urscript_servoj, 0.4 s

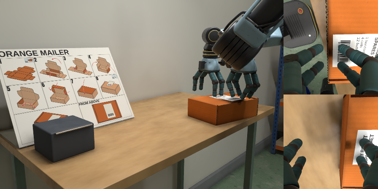R joints 51 17 -61 74 47 -91 -120, 526 -90 867, 5 -1 -100, -97 24 -5, 98, tips 19 -57 131, 19 58 131, -19 58 131, -19 -57 131. L joints 40 5 -69 95 38 -102 -121, 365 -53 877, 4 -1 -100, 97 -24 4, 25, tips 18 21 131, 19 -21 131, -19 -21 131, -19 21 131. Torso joints 766. Base. Camera -28 841 1057, 70 -69 -19, -70 -71 -1
servoj([0.8819, 0.2920, -1.0567, 1.2874, 0.8225, -1.5846, -2.0972]) # right
rq_move(31) # right
set_thumb([0.019, -0.057, 0.131]) # right
set_index([0.019, 0.058, 0.131]) # right
set_middle([-0.019, 0.058, 0.131]) # right
set_ring([-0.019, -0.057, 0.131]) # right
servoj([0.7022, 0.0892, -1.2096, 1.6537, 0.6679, -1.7796, -2.1035]) # left
rq_move(198) # left
set_thumb([0.018, 0.021, 0.131]) # left
set_index([0.019, -0.021, 0.131]) # left
set_middle([-0.019, -0.021, 0.131]) # left
set_ring([-0.019, 0.021, 0.131]) # left
set_torso([0.766])
set_base([0.000, 0.000, 0.0000])

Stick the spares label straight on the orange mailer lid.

servoj([0.8742, 0.2966, -1.0645, 1.2949, 0.8045, -1.5673, -2.0886]) # right
rq_move(64) # right
set_index([0.019, 0.052, 0.132]) # right
set_middle([-0.019, 0.052, 0.132]) # right
servoj([0.7034, 0.0910, -1.2081, 1.6484, 0.6692, -1.7759, -2.1083]) # left
set_index([0.019, -0.020, 0.131]) # left
set_base([0.000, 0.000, -0.0004])
